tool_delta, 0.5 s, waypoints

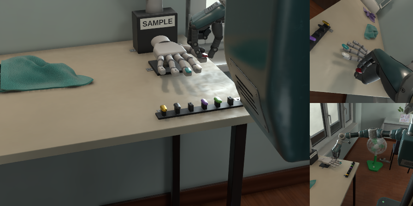R 119 457 1176, -6 99 8, -100 -6 -6, 9, tips 20 26 124, 21 55 126, 4 46 118, -9 33 67, -20 34 60. Base. Camera 534, -1 46 89, 100 2 0

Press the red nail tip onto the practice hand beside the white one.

R500500507501510499499t495504501i500499499m501508505r500500500l501500500 B500500500
